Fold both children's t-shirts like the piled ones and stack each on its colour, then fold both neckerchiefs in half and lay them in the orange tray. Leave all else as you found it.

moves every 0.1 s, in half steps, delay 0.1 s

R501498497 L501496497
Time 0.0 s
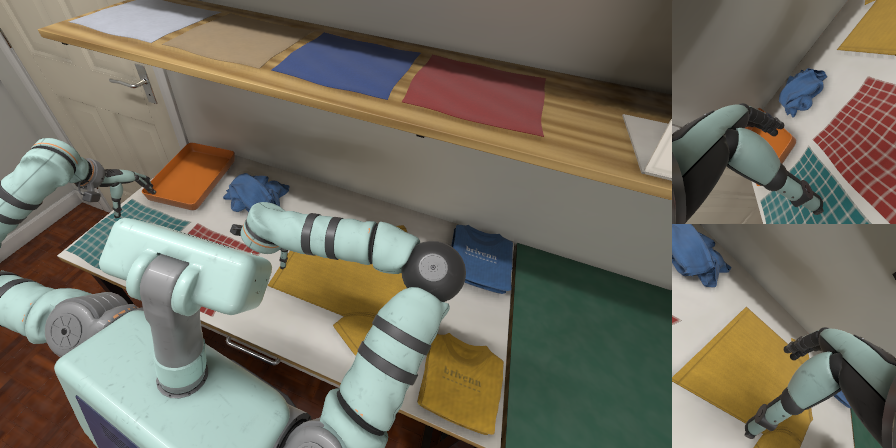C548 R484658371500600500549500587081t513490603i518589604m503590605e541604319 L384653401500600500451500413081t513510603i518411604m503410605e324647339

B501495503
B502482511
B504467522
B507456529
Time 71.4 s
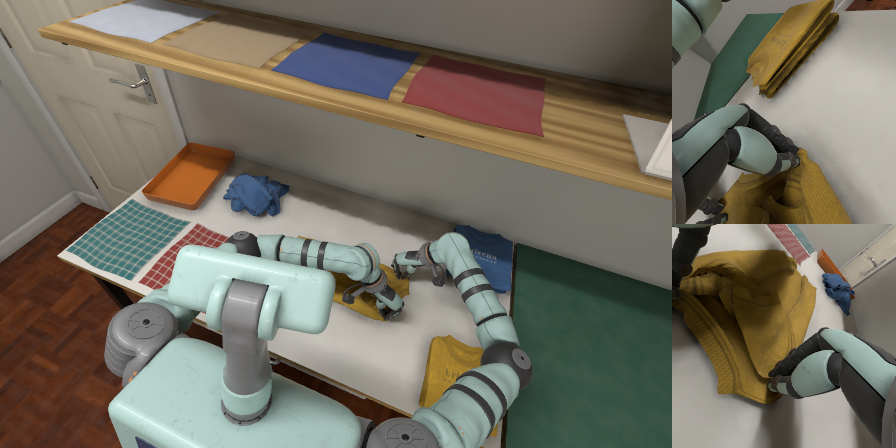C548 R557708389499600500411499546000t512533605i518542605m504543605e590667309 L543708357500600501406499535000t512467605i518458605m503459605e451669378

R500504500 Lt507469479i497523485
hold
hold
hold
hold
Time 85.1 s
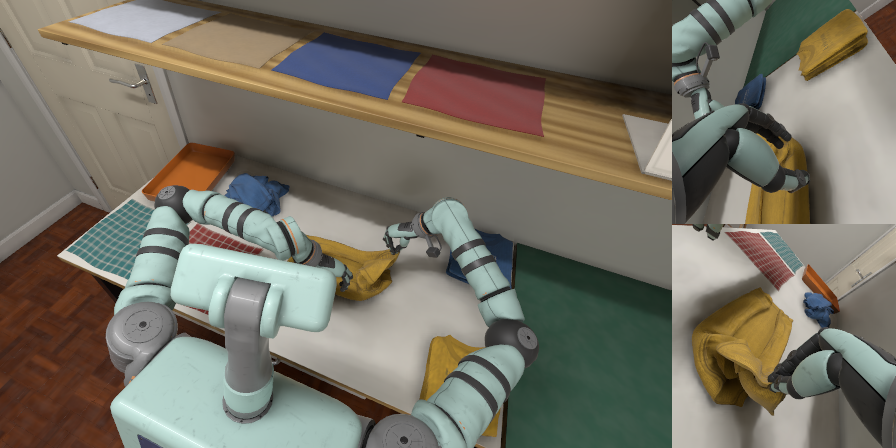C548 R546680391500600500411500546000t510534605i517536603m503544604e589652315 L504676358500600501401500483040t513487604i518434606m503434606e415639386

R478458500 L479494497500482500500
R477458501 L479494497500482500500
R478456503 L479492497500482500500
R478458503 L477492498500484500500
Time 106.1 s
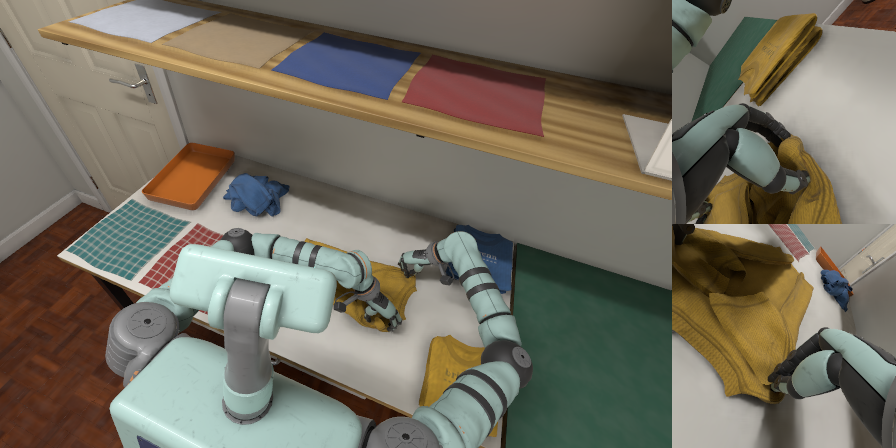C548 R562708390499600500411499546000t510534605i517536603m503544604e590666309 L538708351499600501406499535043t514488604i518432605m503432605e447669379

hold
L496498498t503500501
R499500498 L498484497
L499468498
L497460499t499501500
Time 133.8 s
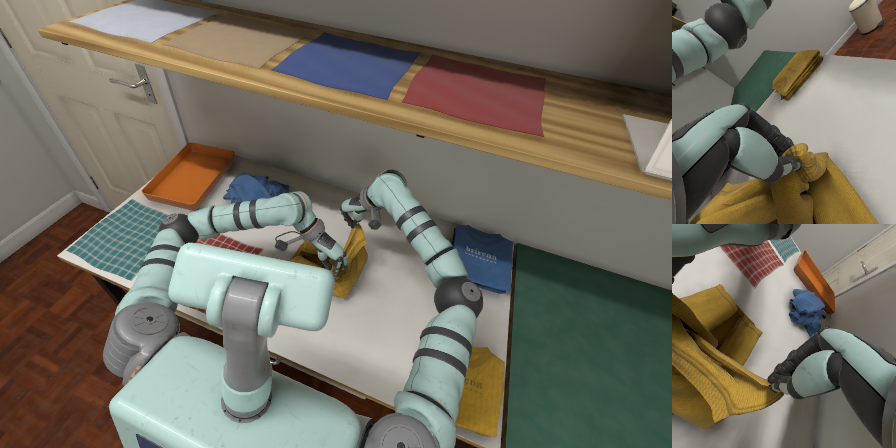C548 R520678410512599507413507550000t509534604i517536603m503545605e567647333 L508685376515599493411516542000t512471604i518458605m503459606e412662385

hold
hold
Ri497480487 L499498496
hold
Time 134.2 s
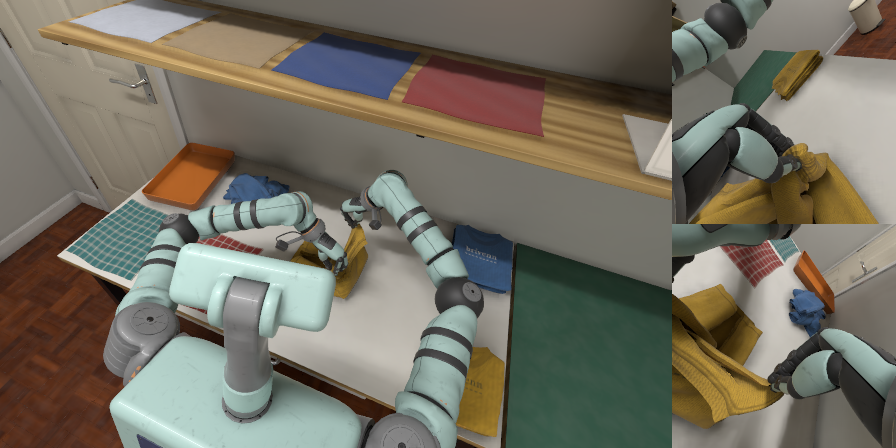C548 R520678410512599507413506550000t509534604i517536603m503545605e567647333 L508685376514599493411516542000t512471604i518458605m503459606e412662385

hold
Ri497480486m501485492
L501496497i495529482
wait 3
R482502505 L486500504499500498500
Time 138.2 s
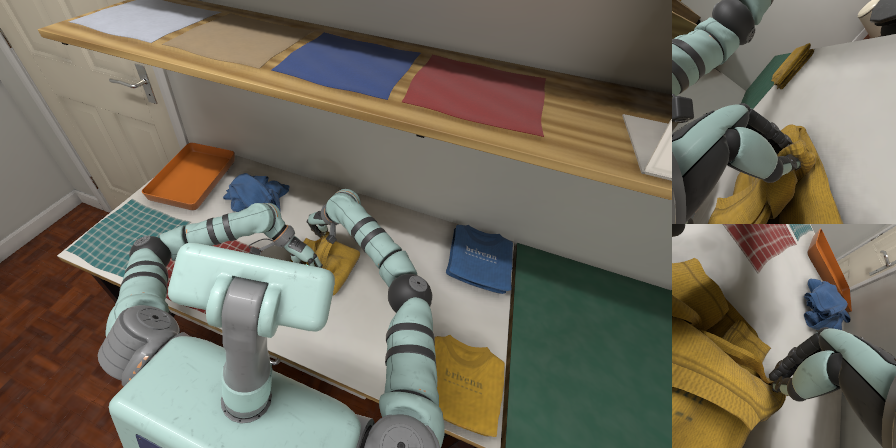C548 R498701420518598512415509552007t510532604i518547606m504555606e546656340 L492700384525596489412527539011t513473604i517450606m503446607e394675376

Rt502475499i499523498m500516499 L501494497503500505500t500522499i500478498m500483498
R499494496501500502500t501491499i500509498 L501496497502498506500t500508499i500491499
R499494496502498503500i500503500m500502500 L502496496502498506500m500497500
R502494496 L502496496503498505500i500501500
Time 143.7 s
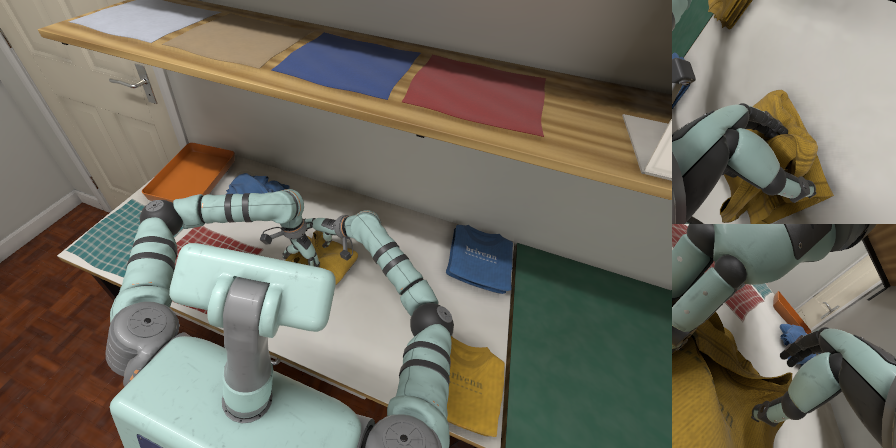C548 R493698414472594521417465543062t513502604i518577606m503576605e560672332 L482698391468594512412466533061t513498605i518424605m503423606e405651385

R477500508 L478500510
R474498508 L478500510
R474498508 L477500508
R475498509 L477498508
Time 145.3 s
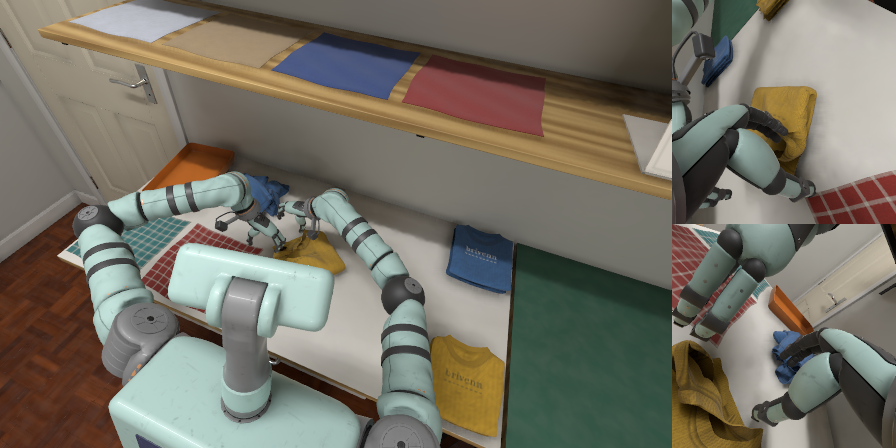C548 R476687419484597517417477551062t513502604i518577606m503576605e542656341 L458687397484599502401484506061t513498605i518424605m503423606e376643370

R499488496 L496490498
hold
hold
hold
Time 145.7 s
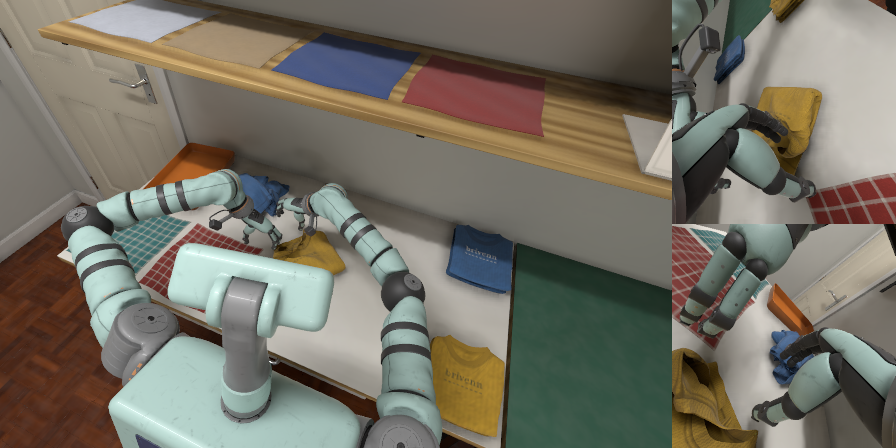C548 R476686420484597517417478552062t513502604i518577606m503576605e542655341 L457686398486599501401486505061t513498605i518424605m503423606e375643369

hold
R501496494 L499496496
R501496494
hold
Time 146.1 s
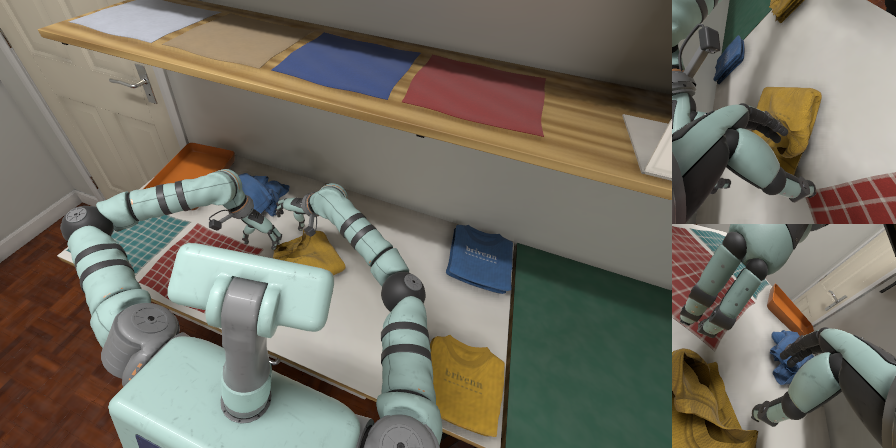C548 R475686419484597517417478552062t513502604i518577606m503576605e543655341 L457686397486599501401486505061t513498605i518424605m503423606e375642369

hold
R527496480497504499500t500504500i500498500m500497500 L507496500499502503500t500498500i500503500m500503500
R551496462496508501500t500509500i500493500m500492500 L514496500501506504500t500492500i500508500m500508500
R561496455496508501500t500513500i500489500m500488500 L522496500501510504500t500496500i500502500m500501499
R563496457496508501500i500489500m500489500 L520496501501510504500t501483499i500510500m500505499
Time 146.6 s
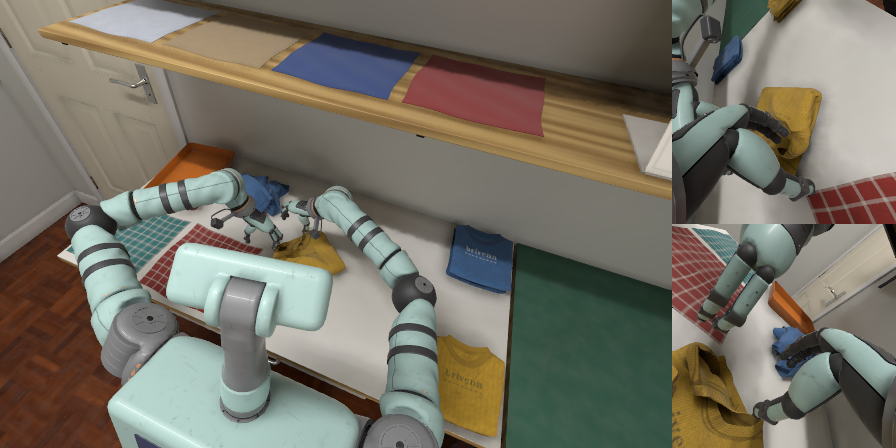C548 R481686416485598516419479555056t513506604i518574606m503573605e551656339 L458686398484599501402484507056t513495605i518427605m503427606e377643371

R560498456493508500500t500504500i500496500m500495500 L518498502501508504500t500498500i500504500m500504500
R560498456493508500500t499503500i500496500m500497500 L518498502501508504500t500497500i500504500m500505500
R559496459493508500500t500503499i500496499m500498499 L517496503501510504500t500499500i500502500m500501500
R558498457494508502500t501516497i500488498m500493498 L520496501502510503500t501482497i500511498m500504499
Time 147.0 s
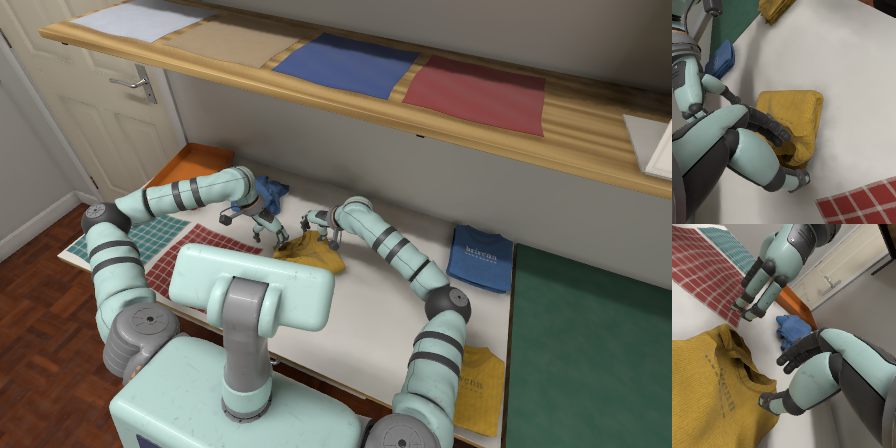C548 R494686406486598513423481561037t513514604i518565606m503563606e566657332 L462686399481598502403481514042t513487605i518434605m503432605e382645375

R549504461497508499500t500501500i500498500m500499500 L531502499502512503500t499500500i500501500m500502500
R540512467497506499500i500503501m500502501 L540506500502514506500t499504500i500497500
R535516470498506501500 L544508502502514506500
R535516470500506500500 L544508502502514503500t500504500
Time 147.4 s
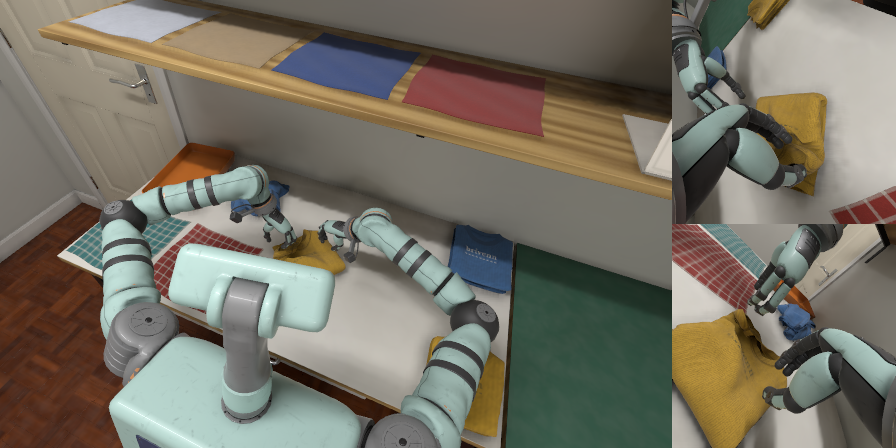C548 R505688398487598511427482565028t513520604i518560605m503561605e577657325 L469687400478597505405477523035t513483604i518437605m503434605e390646379

R534514468500506500500 L546508501502514503500
R531516470 L542508499502514503500
R518520481499502498500 L525510498
R505524492e502508496 L509510499
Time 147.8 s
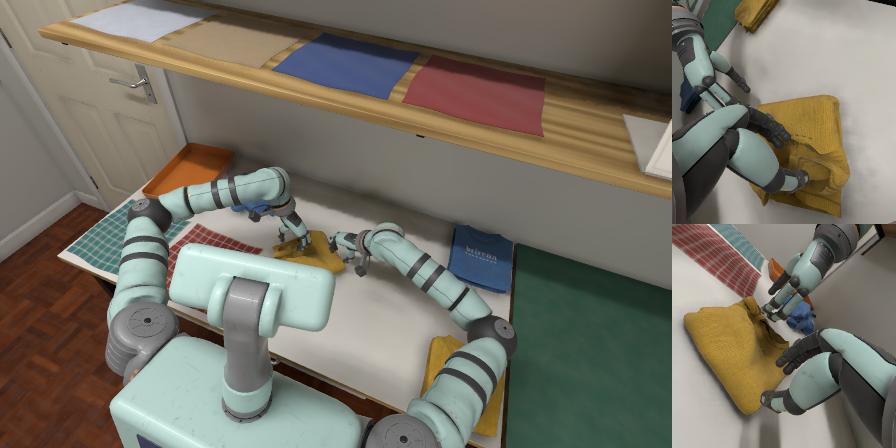C548 R513692392487598512429482569033t513517604i518562606m503562605e585660318 L479689401475597508409474533039t512487604i518435605m503434605e401649383

R499528498 L499510498
R499524498 L499510498
R499514498 L501506497
hold
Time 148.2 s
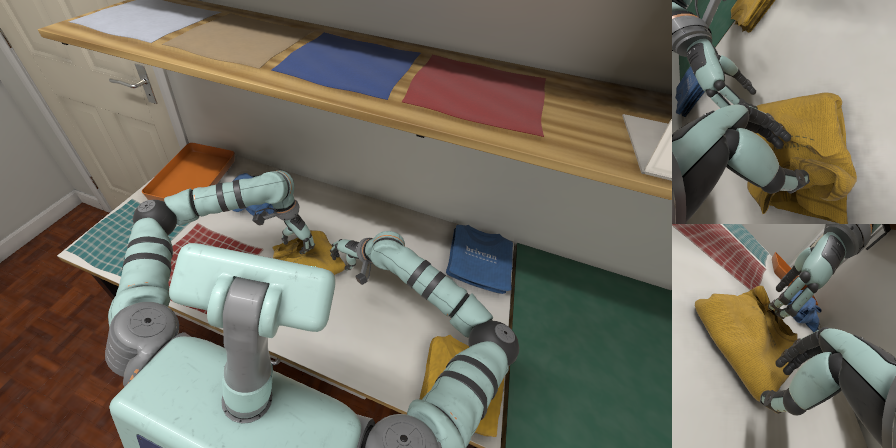C548 R513699392487599512430483569033t513517604i518562606m503562605e585662317 L480693401476597509410474534040t512487604i518435605m503434605e402651384

hold
hold
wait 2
R499498498 L500496500
hold
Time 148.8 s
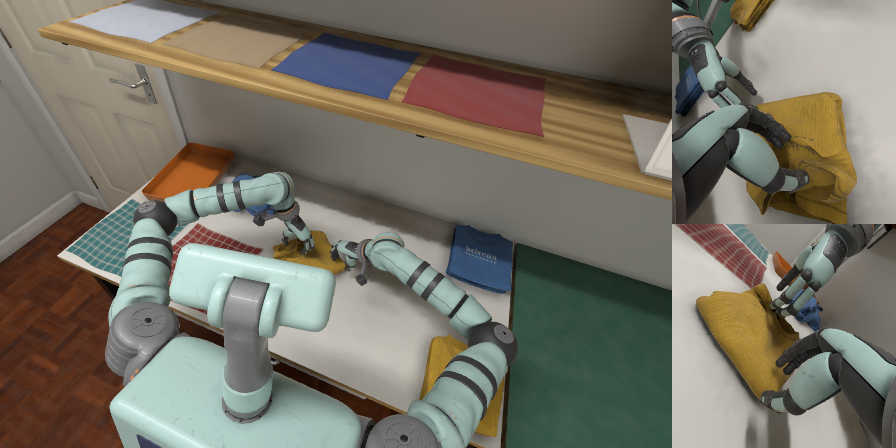C548 R513699392487599512430483569033t513517604i518562606m503562605e585663317 L480693401476597509409474534040t512487604i518435605m503434605e402651384

hold
hold
R501504497 L499502498
R501514497 L497506499
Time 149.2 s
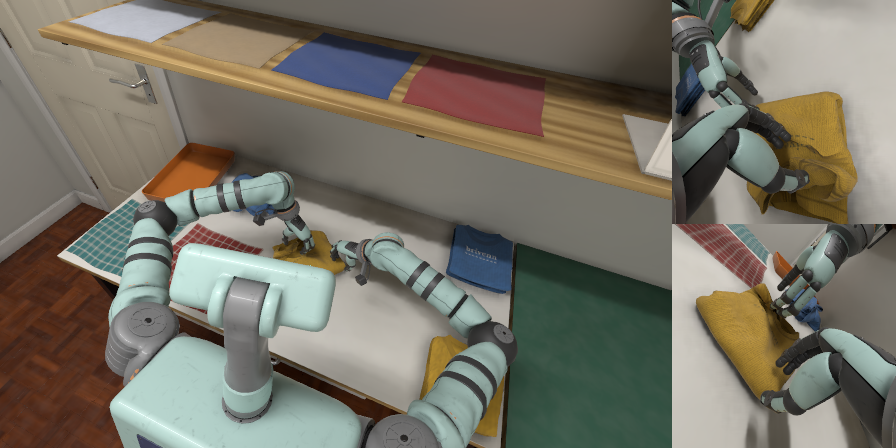C548 R513699392487599512430483569033t513517604i518562606m503562605e585663317 L480693401476597509409474534040t512487604i518435605m503434605e402651384

R501516497 L496508501
R499516496 L496508501
R499516496 L496506501
R499514496 L497506502
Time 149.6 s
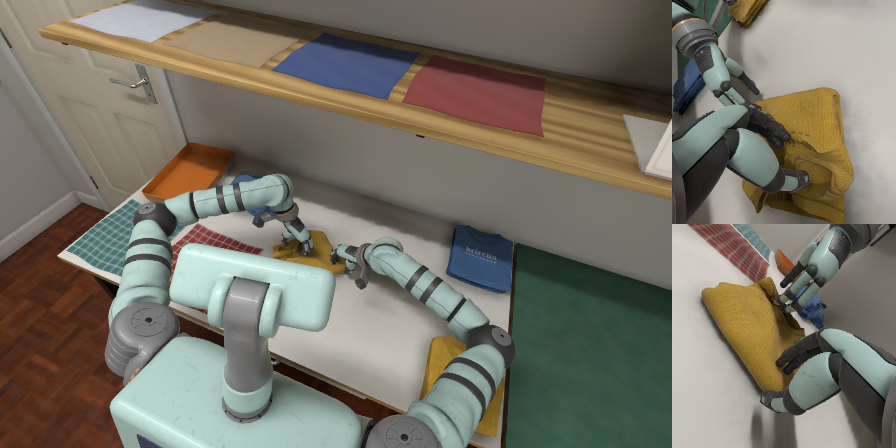C548 R513704392487599512430483569033t513517604i518562606m503562605e585665317 L479695401476597509409474534040t512487604i518435605m503434605e401652384

R501512497 L498506501
R499508498 L499506498
R499506498 L501506497
R501506497 L501506497
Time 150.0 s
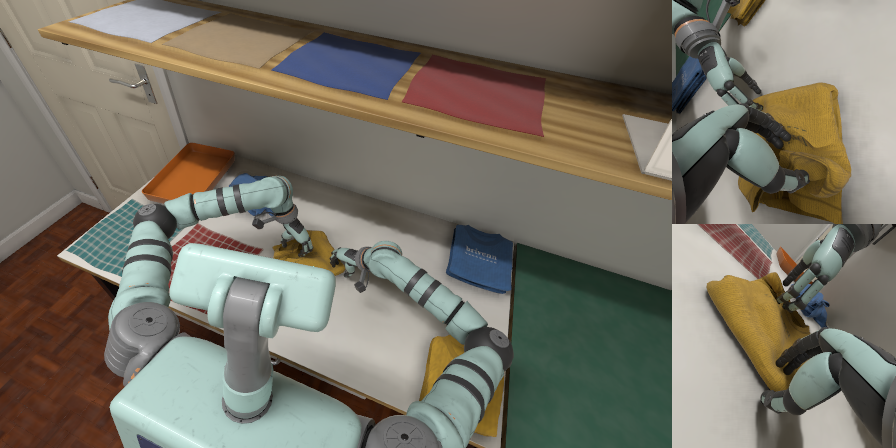C548 R513707392487599512430483569033t513517604i518562606m503562605e584667316 L479697402476597509409474534040t512487604i518435605m503434605e401653383

R501506497 L501508497
R501506497 L501506497
L499502498
L499500498
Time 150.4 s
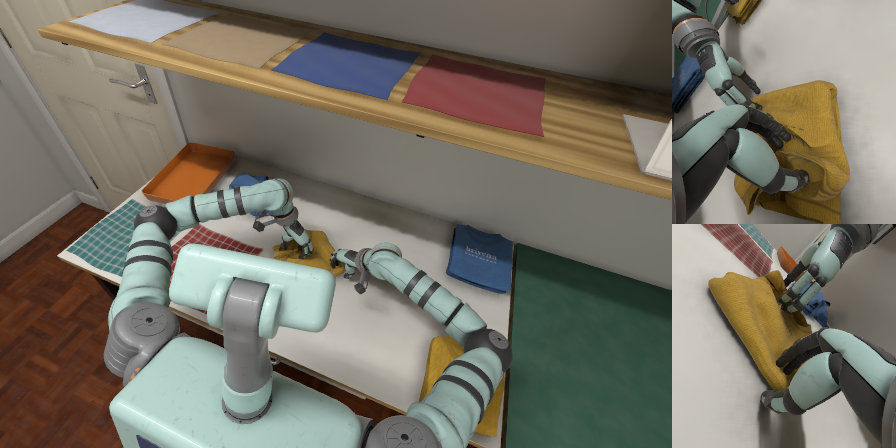C548 R513708391487598512430482569033t513517604i518562606m503562605e584668316 L479699402476597509409474534040t512487604i518435605m503434605e401655383

Rt500499501
Rt500498501i500500499
hold
R499504498t500504500i500495500m500495500 Lt500495500i500505500m500505500
R497504499t500505500i500496501 L499496498
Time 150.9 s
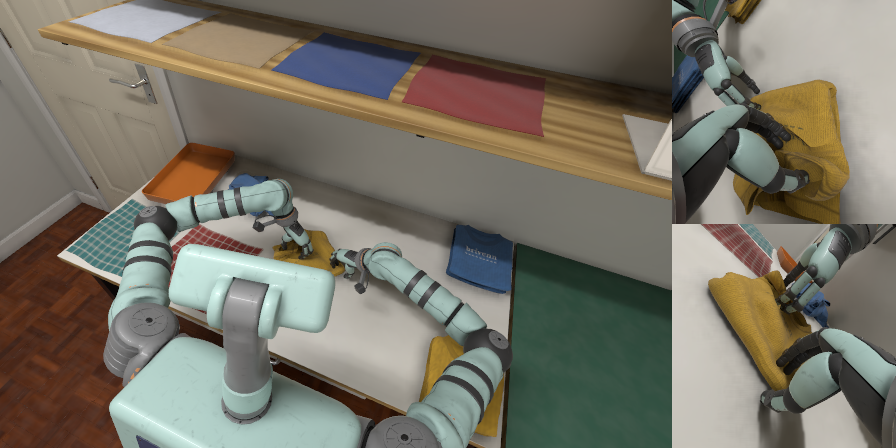C548 R513708392487598512430483569032t513517605i518562605m503561605e584668316 L479700402476597509409474534038t512486604i518436605m503435605e401655383

R497504502t500506500i500496500m500495500 L497496499t500495500m500505500
R497502502t500505500i500494500m500495500 L496496501t500496500i500504500m500505500
R496502501t500505500i500494500m500495500 Lt500496500i500504500m500504500
R497502499t500505500i500495500m500495500 L497498499i500504500m500505500
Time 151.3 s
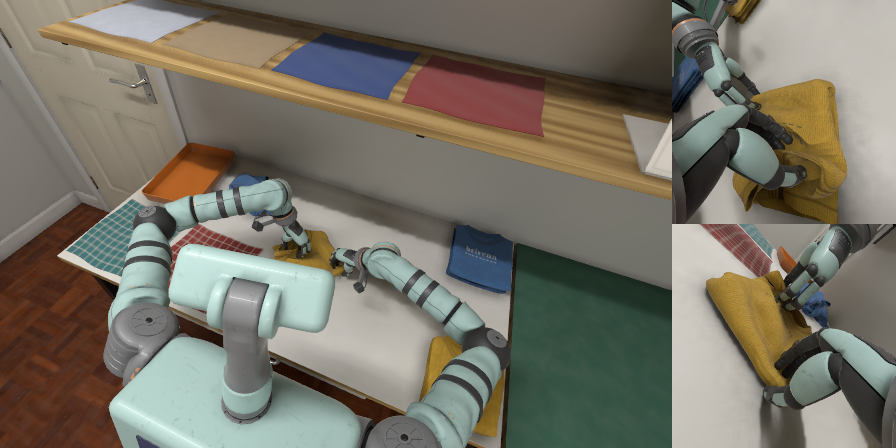C548 R513708392487598512430482569021t513523605i518557606m503556605e584668317 L478699402476597509409474534027t513481604i518441605m503441605e401655383

R498504501t500505500i500494500m500495500 Lt500496500i500504500m500505500
R497504502t500506500i500493500m500495500 L497496499t500496500i500504500m500505500
Rt500506500i500493500m500495500 L497496499t500496500i500504500m500505500
R498504501t499507499i500492499m500494500 Lt500496500i500504500m500505500
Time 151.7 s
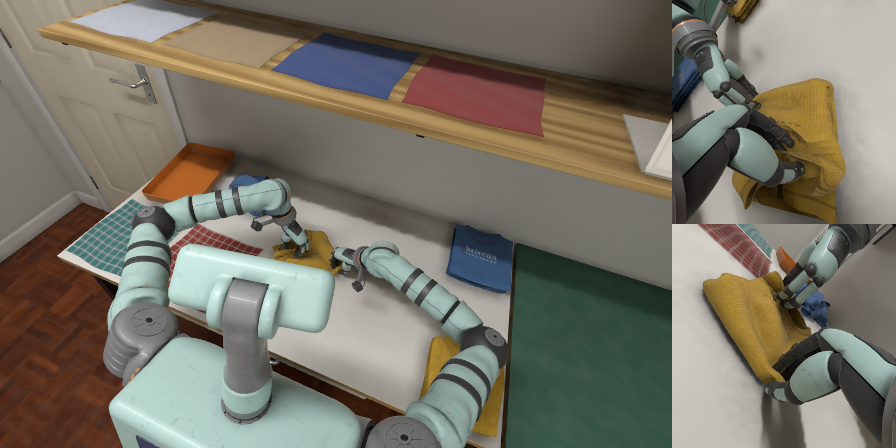C548 R512707393487598512430482569012t513528605i518552606m503552606e583668317 L477699402476597509409474534017t513476604i518446605m503447605e400655383

R498504501t499508499i500497499m500494500 L497496499t500496500i500504500m500505500
R498506501t499505499i500498499m500494499 Lt500496500i500504500m500505500
R497506499t501516494i499488496m501494497 L497498499t500496500i500505500m500505500
Rt503531485i498478491m501490495 Lt500496500i500505500m500505500
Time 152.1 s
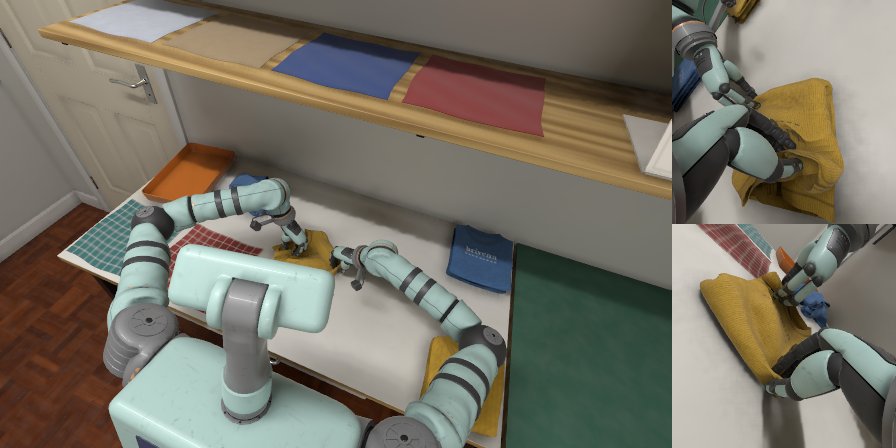C548 R511707394487598512430482569007t514529606i518549606m503548606e582668318 L477699402476597509409474534007t513472604i518451605m503453605e400655383

Rt505540474i498471484m501486492 Lt500496500i500505500m500505500
Rt505538475 L502496499t500495500i500505500m500505500
Lt500495500i500506500m500506500
Lt500493499i500506498
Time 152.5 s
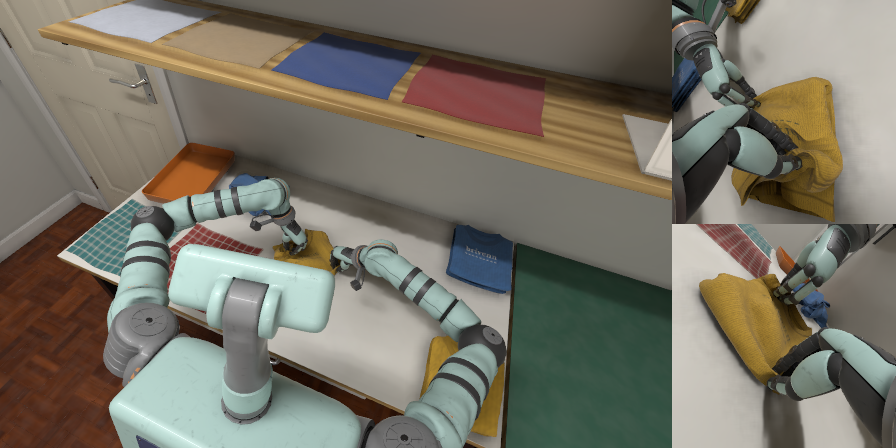C548 R511707394487598512430482569000t514533604i518546606m504546605e582668318 L477699402476597509409474534001t513470605i518455606m503458606e400655383

Lt500491497i499506498m501504498
Lt502473489i498515493m502510494
Lt505460478i497524486m502515490
Lt507456473i497528483m503517489
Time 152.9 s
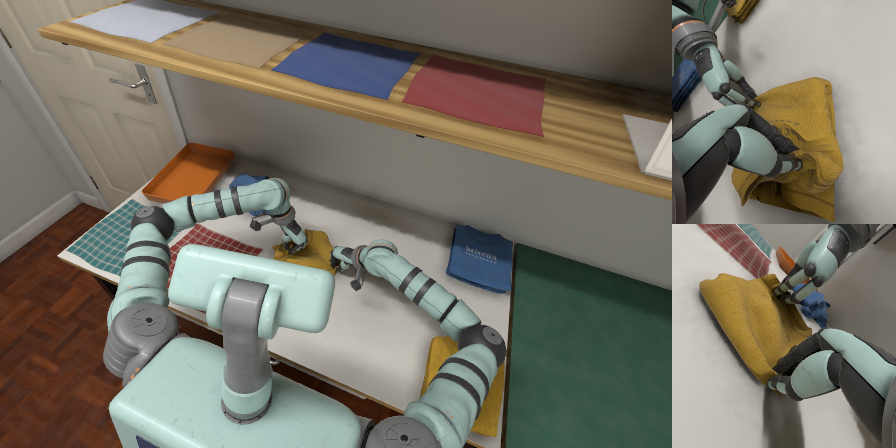C548 R511707394487598512430482569000t514534604i518547606m504546605e582668318 L477699402476597509409474534000t512470606i518458606m501459606e400655383

hold
hold
hold
hold
Lt506457473
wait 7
L494492502498502494500
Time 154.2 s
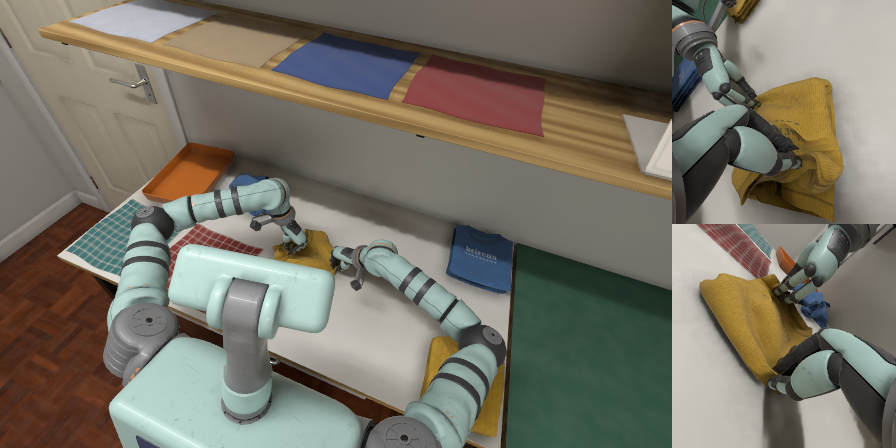C548 R511707394487598512430482569000t514534604i518547606m504546605e582668318 L477699402476597509409474534000t513469605i518457606m503459607e400655383

L489488505496504486500
L486486504494504483500
L486486504492502484500
L487486506492502484500
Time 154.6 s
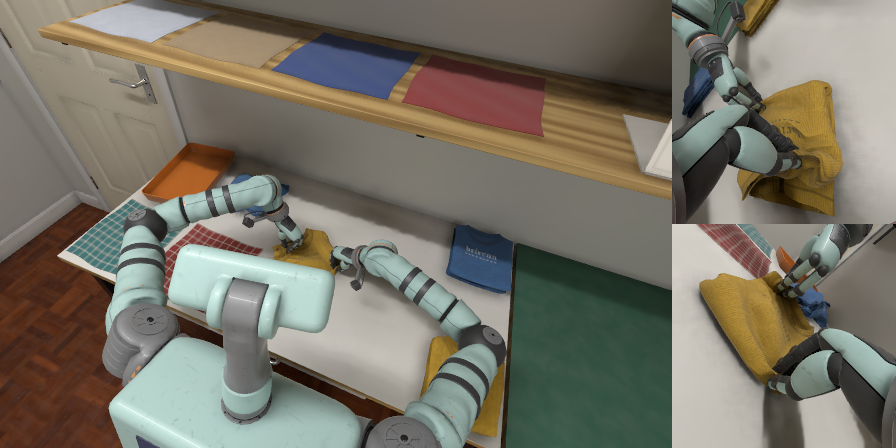C548 R511707394487598512430482569000t514534604i518547606m504546605e582668318 L475697403486599506408485537000t513469605i518457606m503459607e396656381

L489488505494504483500
L486494507492506481500
L482498509490508480500
L483500511490508480500
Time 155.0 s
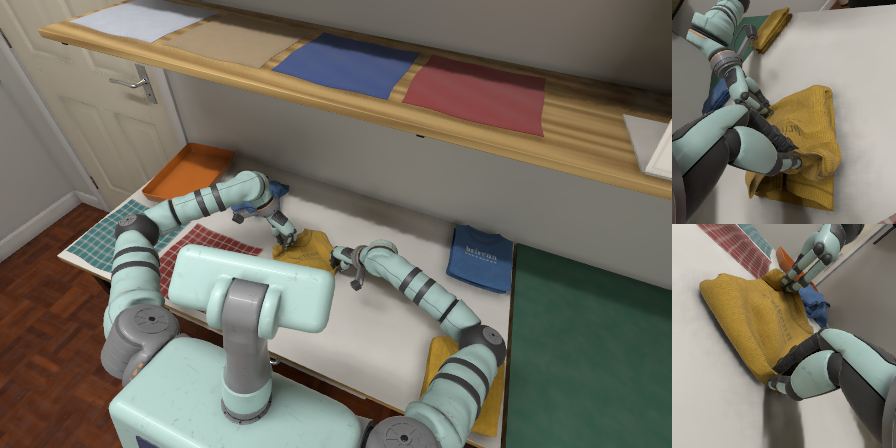C548 R511707394487598512430482569000t514534604i518547606m504546605e582668318 L472696405500600500409500540000t513469605i518457606m503459607e391658379

L483502511491508479500
L482502509491510479500
L482502509490510480500
L485504510488508482500
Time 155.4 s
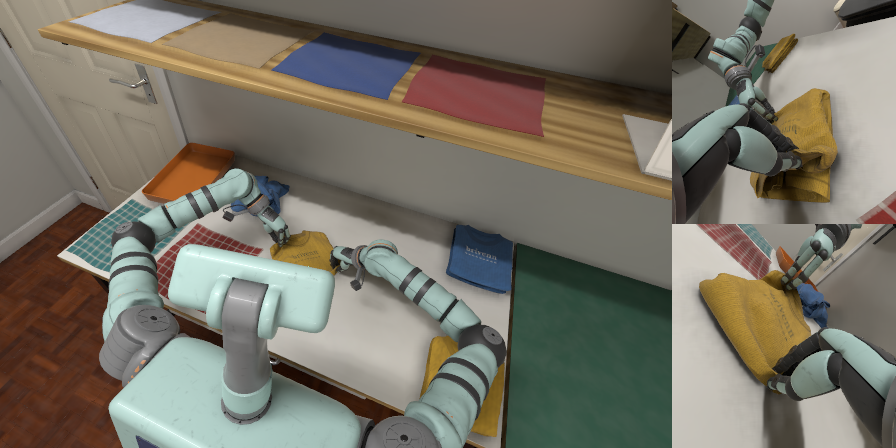C548 R511707394487598512430482569000t514534604i518547606m504546605e582668318 L468696407516598492413518546000t513469605i518457606m503459607e388662377

L485508510488508482500
L487510509489508479500
L487512509489508479500e521540499
L487510509488510482500e529548497
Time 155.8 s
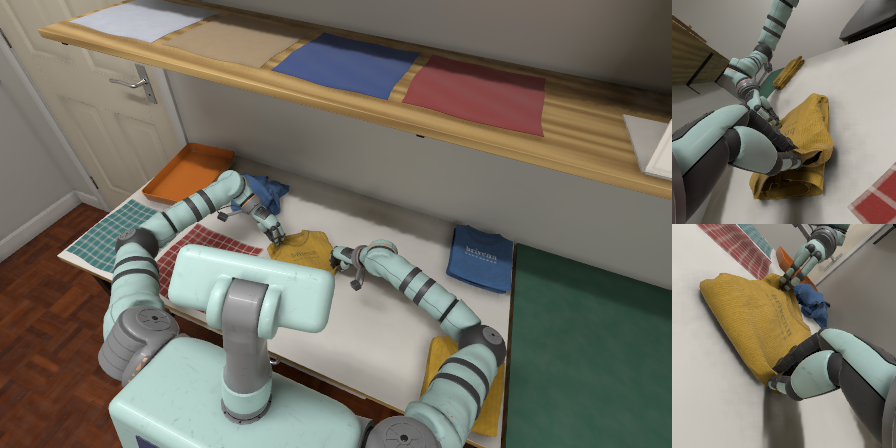C548 R511707394487598512430482569000t514534604i518547606m504546605e582668318 L466699410530594481420535549000t513469605i518457606m503459607e389667376

L488510508489510483500e535550499
L493506504493504490500e526534500
hold
hold
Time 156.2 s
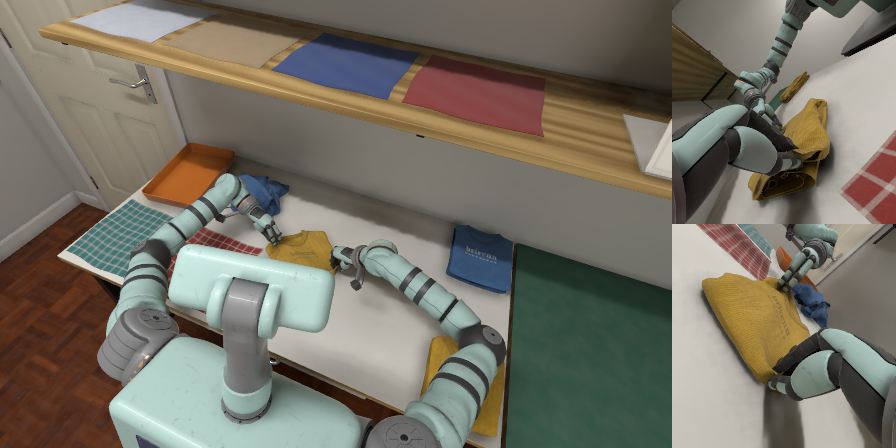C548 R511707394487598512430482569000t514534604i518547606m504546605e582668318 L464701411539588474427547550000t513469605i518457606m503459607e394677375

hold
L499498498500500500500
Lt506459475i497527484m502516490
Lt503473486i499514492m501505494
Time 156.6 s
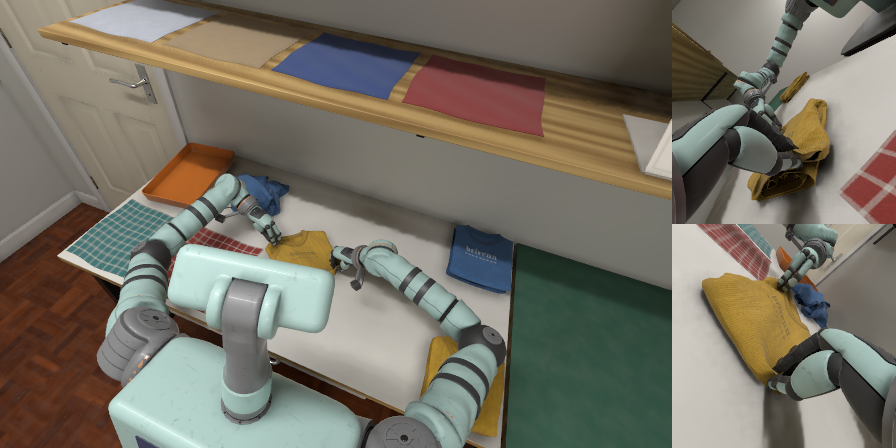C548 R511707394487598512430482569000t514534604i518547606m504546605e582668318 L464701411538588474427547550000t513469605i518457606m503459607e394677375

Lt500499497i500493499m500489498
L500496500t500515499i501483500m500483499
Lt500518500i502481500m500482499
Li501485500
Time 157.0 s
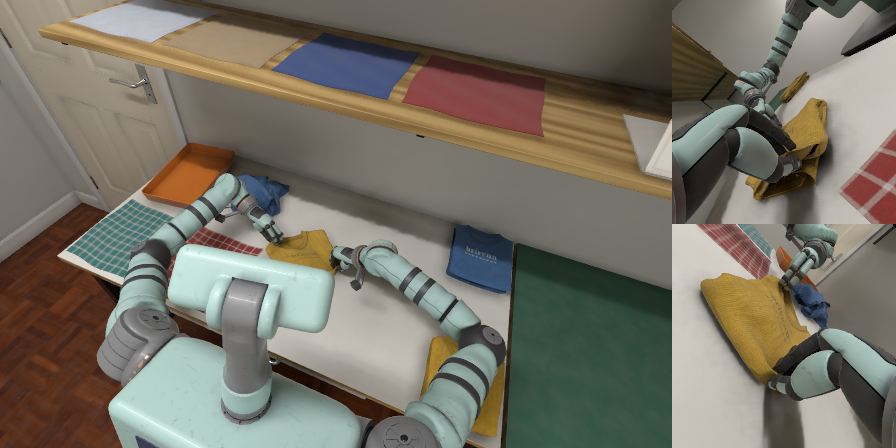C548 R511707394487598512430482569000t514534604i518547606m504546605e582668318 L463701411538588474427547550023t513478604i518443606m503443605e394677375

L501498497t500506500i500494500m500494500
Lt500501500i500499500m500499500
hold
Li500501500
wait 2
L500498500
hold
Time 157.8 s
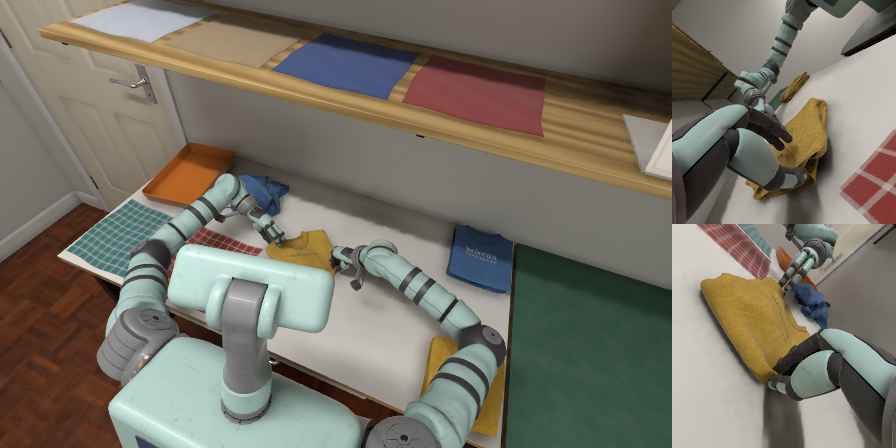C548 R511707394487598512430482569000t514534604i518547606m504546605e582668318 L463701411538588474427547550034t513484604i518438605m503438605e394677375

L499496498
L499496498
L498496501
L492492505502498503500e506504501
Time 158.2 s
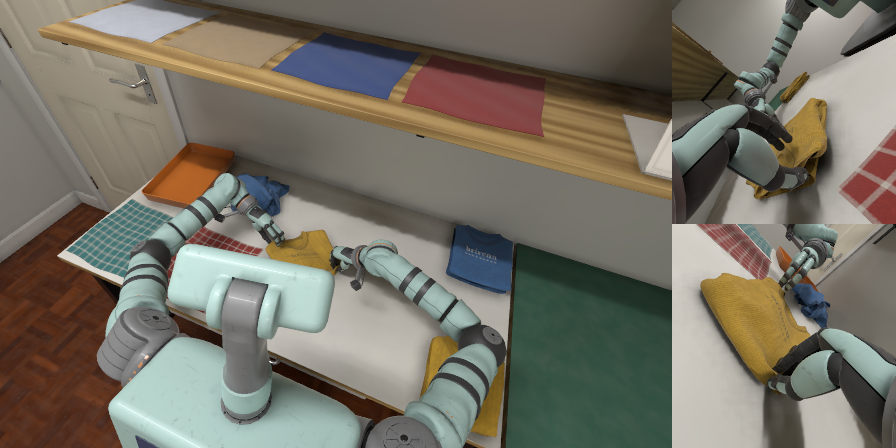C548 R511707394487598512430482569000t514534604i518547606m504546605e582668318 L463701411538588474427547550034t513484604i518438605m503438605e394677375

L486490507504494507500e500502500
L484488508505494508500e497498499
L484486508505494508500e498496501
L484488508505494508500
